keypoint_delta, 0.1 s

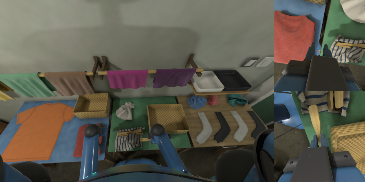R 117 837 207, -1 100 4, -5 -4 100, 13. L -246 798 242, -1 97 26, 100 0 5, 30. Base. Head -3 52. Camera 1684, 0 78 62, 100 0 0

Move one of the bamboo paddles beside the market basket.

R537504502499500513501501487 L500500500 B500500500
